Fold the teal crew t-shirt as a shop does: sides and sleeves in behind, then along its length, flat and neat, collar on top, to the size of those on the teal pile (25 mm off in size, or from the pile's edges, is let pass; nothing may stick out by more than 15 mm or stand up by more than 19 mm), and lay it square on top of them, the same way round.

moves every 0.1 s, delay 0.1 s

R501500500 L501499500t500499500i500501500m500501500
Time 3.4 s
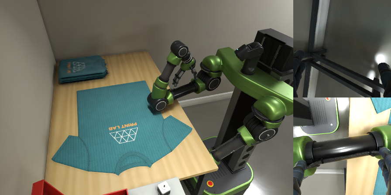C539 R561677516500600500408500460126t500425646i512574647m488574647e519702496 L487820411453588492580546538126t500575645i512426647m488426647e584758425

L503499501t500491500i500509500m500509500
L506500502t500488500i500512500m500512500
L512501504499502501500t500489500i500511500m500511500
L519502507498503501500t500489500i500511500m500511500
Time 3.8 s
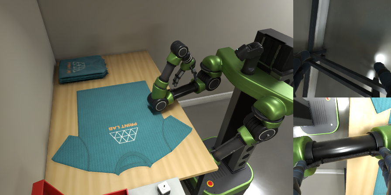C539 R561677516500600500408501460126t500425646i512574647m488574647e519702496 L489820411453588493580547537109t500564646i512438647m488438647e586759425

L527503510497504502500t500489500i500511500m500511500
L536504512497504502500t500489500i500511500m500511500
L543506514496505502500t500489500i500511500m500511500
L549506515496506502500t500489500i500511500m500511500
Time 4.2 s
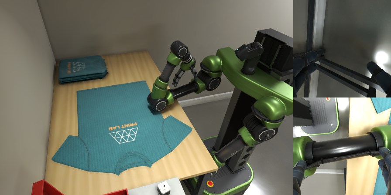C539 R561677516501600500408501460126t500425646i512574647m488574647e519702496 L498822415450586492581549532086t500552646i512449647m488449647e595766427

L552507516495507502500t500489500i500511500m500511500
L553507515495507502500t500489500i500511500m500511500
R501499500 L553508515495507502500t500496500i500503500m500503500
L553508514496507502500t500484497i500513498m500513498
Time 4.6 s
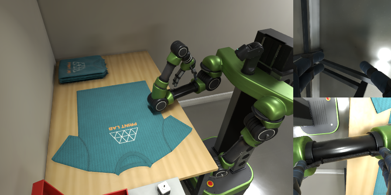C539 R561677516501600500408501460126t500425646i512574647m488574647e519702496 L516824420448585491582553522061t500539646i512461647m488461647e614776432

L554508513496506502500t500496499i500503499m500503499
L554508512497506501500t500484496i500513498m500513498
L553509512498504500500t500504501i500498501m500498501
L553509511499503499500
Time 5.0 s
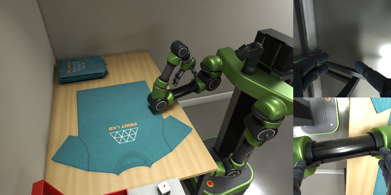C539 R561677516501600500408501460126t500425646i512574647m488574647e519702496 L535827425445583491582555514040t500528644i512470645m488470645e634781435

L553509509500503498500
L554509508501503497500
L554509507501502497500
L555509506500502497500
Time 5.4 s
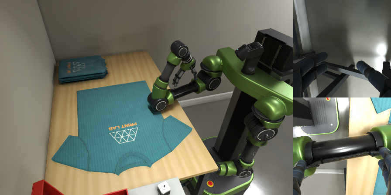C539 R561677516501600500408501460126t500425646i512574647m488574647e519702496 L554830428447585493584553511051t500535645i512466647m488466647e652782437

L555508506500502496500
L554508506501501494500
L554507505501500493500
L554507504501500492500
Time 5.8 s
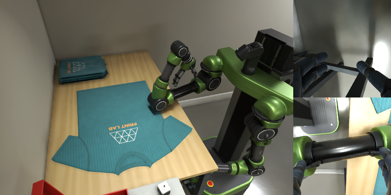C539 R561677516500600500408501460126t500425646i512574647m488574647e519702496 L573834430451587495587549509052t500535645i512466647m488466647e670779438

L554506504501500492500
L554506504501500492500
L552506503501500492500
L550505502500500492500
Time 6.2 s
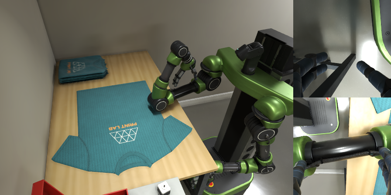C539 R561677516500600500408501460126t500425646i512574647m488574647e519702496 L593836432460592496591540510052t500535645i512466647m488466647e683775439

L543504501500500493500
L536503501500500495500
L527503501501500496500
L518502500
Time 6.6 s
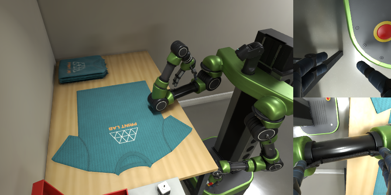C539 R561677516500600500408501460126t500425646i512574647m488574647e519702496 L608838432467594496594533510052t500535645i512466647m488466647e694769441

L510501500500500498500
hold
hold
hold
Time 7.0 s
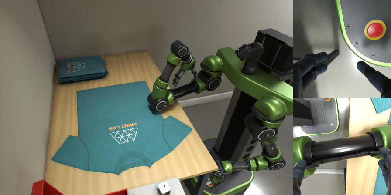C539 R561677516500600500408501460126t500425646i512574647m488574647e519702496 L611838432469595497595531510052t500535645i512466647m488466647e697768442

hold
R501499501 L500498500
R501496501e500497500 L500496500e500497501
R501493501e500493500 L500493500e500493501
R501489501e500489500 L500489500e500488501
R501485500e500486500 L500485500e500485500
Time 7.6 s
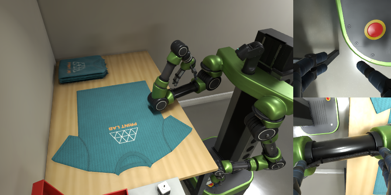C539 R561675516500600500408501460126t500425646i512574647m488574647e519700497 L611836432469595497595531510052t500535645i512466647m488466647e697766442

R501481500e500482500 L500481501e500481500
R501477500e500478500 L501477501e500477500
R501474501e500474500 L501474500e500474501
R501470501e500471500 L501470500e501473501
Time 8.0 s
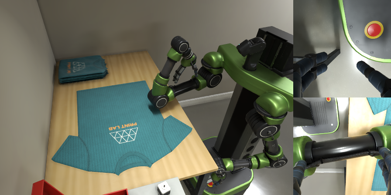C539 R561668516500600500408501460126t500425646i512574647m488574647e519692496 L611829432469595497595531510052t500535645i512466647m488466647e697758442

R501467501e499468500 L500467500e501473501
R501468500e499469500 L500469500e500474500
R501472500e500472500 L500472500e500474500
R501473500e500474500 L500473500e500474500
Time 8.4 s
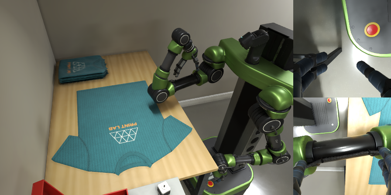C539 R561657516500600500408501460126t500425646i512574647m488574647e519681496 L611818432469595497595531510052t500535645i512466647m488466647e697749442

R501474501e500474500 L500473501e500474500
R501473501e500474500 L500474501e500474500
R501474501e500474500 L501474501e500474501
R501475501e500475500 L501475500e500474501
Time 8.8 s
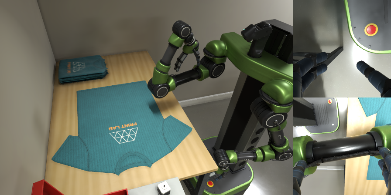C539 R561649516500600500408501460126t500425646i512574647m488574647e519674496 L611810432469595497595531510052t500535645i512466647m488466647e697742442

R501474501e500475500 L500474500e500474501
R501473500e500474500 L500473500e500474501
R501473500e500474500 L500473500e500474501
R501475500e500475500 L501475500e500474501
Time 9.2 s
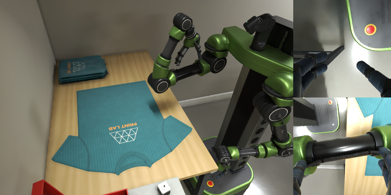C539 R561639516500600500408501460126t500425646i512574647m488574647e519663496 L611800432469595497595531510052t500535645i512466647m488466647e697730442

R501474501e500475500 L501474500e500474500
R501474501e500475500 L500474501e500474500
R501472501e500473500 L500472501e500474500
R501473501e500474500 L500473501e500474500
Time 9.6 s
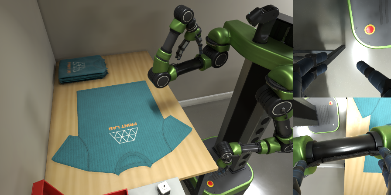C539 R561630516500600500408501460126t500425646i512574647m488574647e519654496 L611791432469595497595531510052t500535645i512466647m488466647e697721442

R501474501e500475500 L500474500e500474501
R501474501e500475500 L501474500e500474501
R501474500e500475500 L501474500e500474501
R501475500e500476500 L501475500e500474501
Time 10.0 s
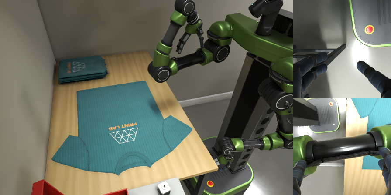C539 R561620516500600500408501460126t500425646i512574647m488574647e519644496 L611781432469595497595531510052t500535645i512466647m488466647e697711442

R501474500e500475500 L500474500e500474501
R501473501e500474500 L500473500e500474500
R501472501e500473500 L500472501e500474500
R501474501e500475500 L501474501e500474500
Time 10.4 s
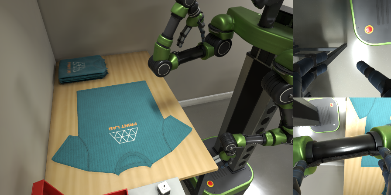C539 R561611516500600500408501460126t500425646i512574647m488574647e519635496 L611772432469595497595531510052t500535645i512466647m488466647e697702442

R501475501e500475500 L501475501e500474500
R501475501e500476500 L501475500e500474501
R501473501e500474500 L500473500e500474501
R501472500e500473500 L500472500e500474501
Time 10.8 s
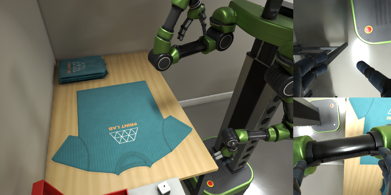C539 R561603516500600500408501460126t500425646i512574647m488574647e519628496 L611764432469595497595531510052t500535645i512466647m488466647e697695442

R501474500e500474500 L500474501e500474500
R501474500e500474500 L501474501e500474500
R501475501e500475500 L501475500e500474501
R501473501e500474500 L501473500e500474501
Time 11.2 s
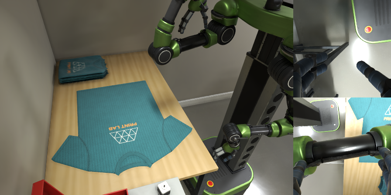C539 R561594516500600500408501460126t500425646i512574647m488574647e519619496 L611755432469595497595531510052t500535645i512466647m488466647e697686442

R502474501e500474500 L500474500e500474501
R502474501e500475500 L500474501e500474500
R501476501e500477500 L500476501e499474500
R501479501e501480500 L501479501e499474500
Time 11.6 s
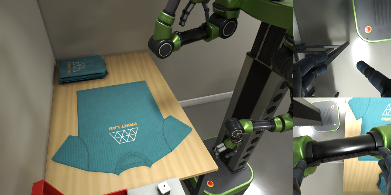C539 R561583516500600500408501460126t500425646i512574647m488574647e519608496 L611744432469595497595531510052t500535645i512466647m488466647e697674442

R501483501e501484500 L501483500e499479501
R501487501 L501487500e500485501
R501491500 L501491500e500492501
hold
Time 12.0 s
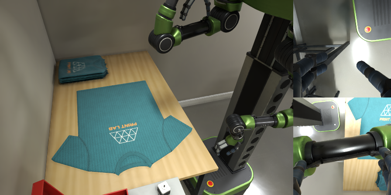C539 R561578516500600500408500460126t500425646i512574647m488574647e519604497 L611739432469595497595531510052t500535645i512466647m488466647e697669442

hold
hold
R501497501501500498500 L502495501500500501500
R501495502502500495500 L504491501500499502500
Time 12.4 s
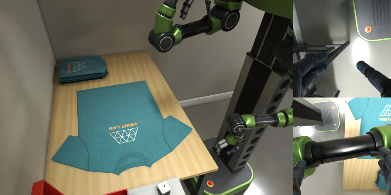C539 R561577516501600500408501460126t500425646i512574647m488574647e519602496 L611738432469595497595531510052t500535645i512466647m488466647e697668442

R500492502505501490500 L505482500500497504500
R499489501508501485500 L506475499500496505500
R497486501509501481500 L503467497500494507500
R497485501510500480500 L498463495500492508500
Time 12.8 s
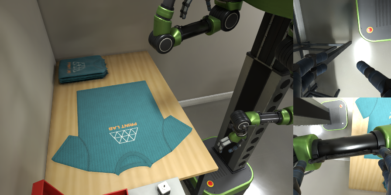C539 R560574516517598509410519462126t500425646i512574647m488574647e520606497 L613730432464593495592536514052t500535645i512466647m488466647e702664444

R496484501509501480500 L490464492499490509500
R495483500509501480500 L484467489499489510500
R494482500509501480500 L480472487498488510500
R493482499510501480500 L478474486498488509500
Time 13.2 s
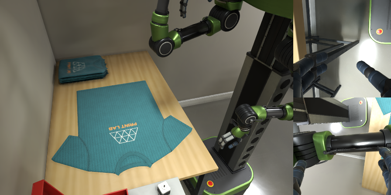C539 R559568516538591518416542466126t500425646i512574647m488574647e520610499 L609719428456589490586545524052t500535645i512466647m488466647e703663448

R493482499510501480500 L478477485498488508500
R492481499510501480500 L478479484499488508500
R491481499509500480500 L480482483499487508500
R490480499509500480500 L481485483499487507500
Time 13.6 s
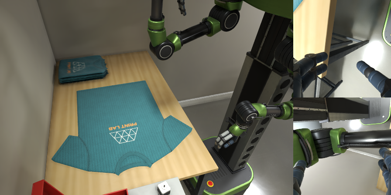C539 R556561516559576528429565473126t500425646i512574647m488574647e521615500 L601711423449584481576554535052t500535645i512466647m488466647e698666451

R490479499509501480500 L481486482498487506500
R490478499510501480500 L481487481498487506500
R489478499510501480500 L481487481498486506500
R489477499509501480500 L480486481499486507500
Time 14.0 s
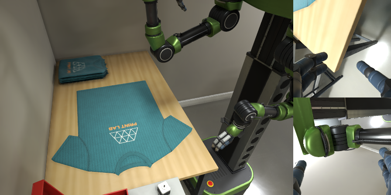C539 R553554516576555535447583482126t500425646i512574647m488574647e521620502 L593706416447580471565560546052t500535645i512466647m488466647e692669452

R488476499509501480500 L481485480499487507500
R488475498509500480500 L481484480499487507500
R486475498510500480500 L482484480499487507500
R484475497510500480500 L483484480499487507500
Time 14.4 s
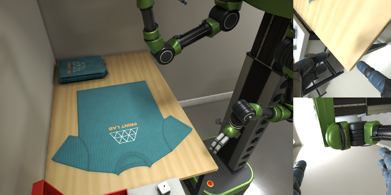C539 R547543515588528539472596494126t500425646i512574647m488574647e523625504 L585700408446574460550566556052t500535645i512466647m488466647e683674451

R482475497510500480500 L484484480499487507500
R480475496510500480500 L484483481499487507500
R478475496509500480500 L485483482499487507500
R476475495509500480500 L487483482500486507500
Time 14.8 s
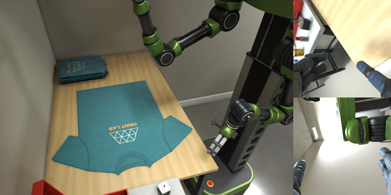C539 R541535514591504541493600505126t500425646i512574647m488574647e523628505 L580695401447570452537570562052t500535645i512466647m488466647e677676450

R475476495509499479500 L488483483500486507500
R473477495510499479500 L489484483500487507500
R471478494510499479500 L490485484500487507500
R469480493509499480500 L491486484501487506500
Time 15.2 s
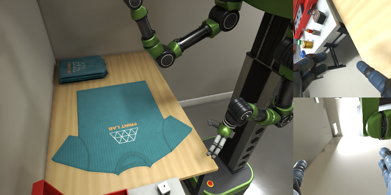C539 R530525511588473540521596518126t500425646i512574647m488574647e525632508 L575689394451565443518572567052t500535645i512466647m488466647e669679447

R467481493509499480500 L492487486502486506500
R465482493509498479500 L493487486502486506500
R464484492509498479500 L494488487502486506500
R462486492508498479500 L494488487502487506500
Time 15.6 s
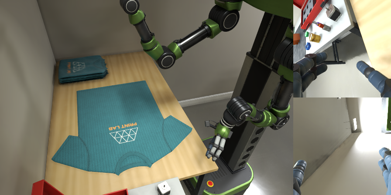C539 R518519509579451538541587527126t500425646i512574647m488574647e525633509 L573685389456564437503571570052t500535645i512466647m488466647e665680445

R461488492508498479500 L495489488502487505500
R459490492508498479500 L495490488503487505500
R458493492508498479500 L495491489503486505500
R457495492507498479500 L496491490504486506500
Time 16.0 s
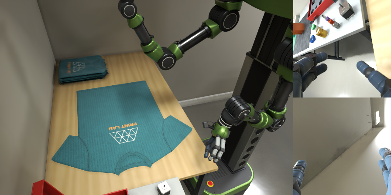C539 R503514506563430534560571536126t500425646i512574647m488574647e526636510 L571681385462563432487569572052t500535645i512466647m488466647e659681443

R456497492507498479500 L496492491504487506500
R456499493507497479500 L497492491504487506500
R455502493506497478500 L496492491504487505500
R454505493506497478500 L496493492504487505500
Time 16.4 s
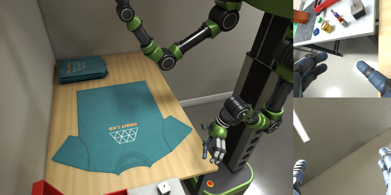C539 R484513502538412528576547544126t500425646i512574647m488574647e527638512 L569678381471565430469563571052t500535645i512466647m488466647e653682440

R453508493506497478500 L497493493504487505500
R453510494506497478500 L497494493504487505500
R454512496505498478500 L498494494505487505500
R455514497504498478500 L498495495505487505500
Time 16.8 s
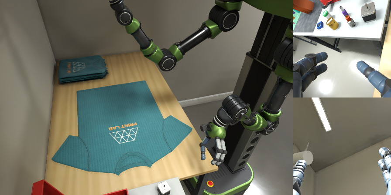C539 R466517500513403522584522549126t500425646i512574647m488574647e528640513 L568676378478567429454557568052t500535645i512466647m488466647e648682437

R455517497504497478500 L498495496506487505500
R455520497503497478500 L497495496506487505500
R456523499503496478500 L497495496506488505500
R457525501502496478500 L498496497505488505500
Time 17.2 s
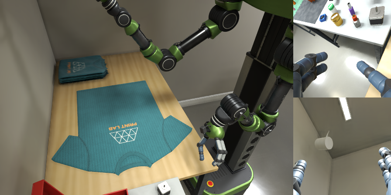C539 R449524498486403518585497553126t500425646i512574647m488574647e528641515 L566675376485571431440549563052t500535645i512466647m488466647e644682435

R459527502501496478500 L498496497506488505500
R460529503500497478500 L498497498506487505500
R462531504499497478500 L497497499506487505500
R464533504499497477500 L497498499506488505500
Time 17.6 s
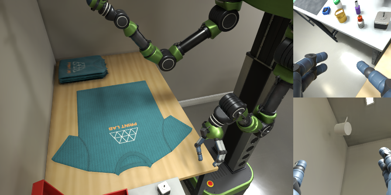C539 R434535499460410516579475556126t500425646i512574647m488574647e528642517 L565674376491575435428540556052t500535645i512466647m488466647e640682433

R466535505498497477500 L497498500507488505500
R468536506498497478500 L497497500507488505500
R471538507497497478500 L497497500507488505500
R474539507497497478500 L497498501507488505500
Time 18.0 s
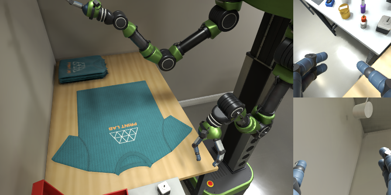C539 R421548501436425516567456560126t500425646i512574647m488574647e528643518 L564673376496580440418531548052t500535645i512466647m488466647e637682431

R477540507496497478500 L496499501507488504500
R479540507496498478500 L496499502508488504500
R481541508496498478500 L496499502508488504500
R484542508496499478500 L496499502508488505500
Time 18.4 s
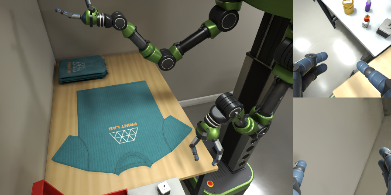C539 R412563503418445517552443564126t500425646i512574647m488574647e528643520 L562673376500585448410523538052t500535645i512466647m488466647e633681429

R487542508496499478500 L496499503508488505500
R490542507495499478500 L495499504508488504500
R493541507495499478500 L495499504508489504500
R496542506494499478500 L494500504508489504500
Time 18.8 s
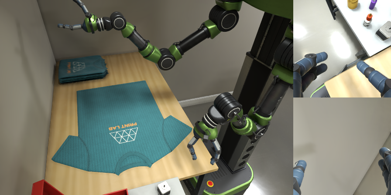C539 R407580506406470518534435568126t500425646i512574647m488574647e528643521 L560673378503590457405515526052t500535645i512466647m488466647e630681427

R499542506494500478500 L495500504508489504500
R502542506494500478500 L494500504508488504500
R505541506495500478500 L494499505508488504500
R507540506495500478500 L494500505509488504500
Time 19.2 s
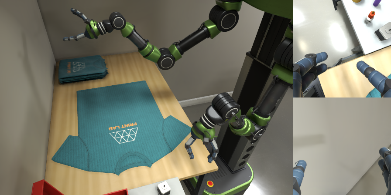C539 R407594508402493519518433572126t500425646i512574647m488574647e528643522 L558674379504594465401509514052t500535645i512466647m488466647e628680426

R510539505494500478500 L494500506509489504500
R512538504494500478500 L494500506509489504500
R516537503495500478500 L493500506509489503500
R518536503495501478500 L493500506509489503500
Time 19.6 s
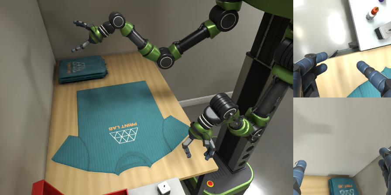C539 R410609509404521518501436576126t500425646i512574647m488574647e527643524 L556674381503597476400504501052t500535645i512466647m488466647e626680425

R521535503495501478500 L493500506509489503500
R523534504495501478500 L493500506509489503500
R525532504496501478500 L493500506508490503500
R526529504497501478500 L494500506507491503500
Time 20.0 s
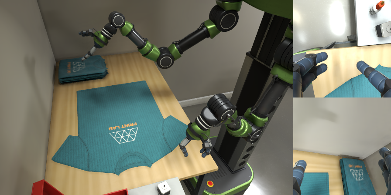C539 R419624511415549517483443581126t500425646i512574647m488574647e527643526 L553674384502599489401501486052t500535645i512466647m488466647e623679423

R523522503498501482500 L496500504505493502500
R517514502498501488500 L497500503504495502500
R510507501499500494500
hold
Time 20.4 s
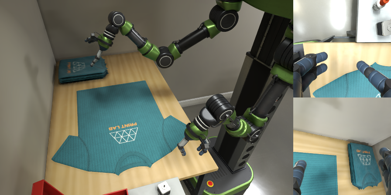C539 R425630511424563517475448582126t500425646i512574647m488574647e527643526 L551674385501600494402499479052t500535645i512466647m488466647e623678423

R502500501500500499500 L501500500500500500500
hold
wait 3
R502498500 L502499500
L503499500
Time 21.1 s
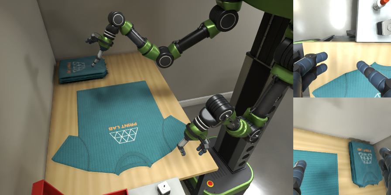C539 R425631512425564516474449582126t500425646i512574647m488574647e527643527 L551675385501600494402499479052t500535645i512466647m488466647e623678423

hold
R502499500 L502499500
hold
hold
B502496498
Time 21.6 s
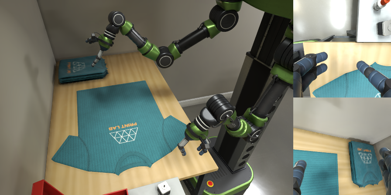C539 R425631512425564516474449582126t500425646i512574647m488574647e527643527 L551674385501600494402499479052t500535645i512466647m488466647e623678423

B506486494
B512472488
B518460483
B522451479
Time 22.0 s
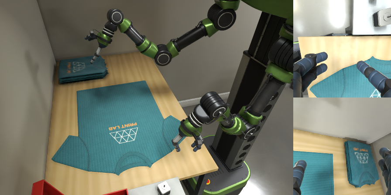C539 R421629521425564519477448582126t500425646i512574647m488574647e523643533 L543674392500600495402499482052t500535645i512466647m488466647e617678428

B522448478
B521452479
B517461482
B512473487
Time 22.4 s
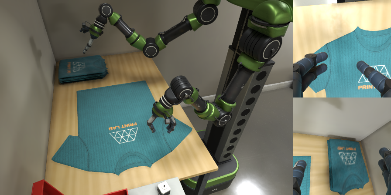C539 R403632558427565523482449584126t500425646i512574647m488574647e506643561 L516674420500600494401500489052t500535645i512466647m488466647e592678449

B506487494
hold
hold
hold
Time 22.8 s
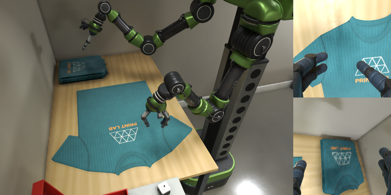C539 R402631561427564524483449584126t500425646i512574647m488574647e504643565 L514674422500600494401499490052t500535645i512466647m488466647e589679452

hold
hold
hold
hold
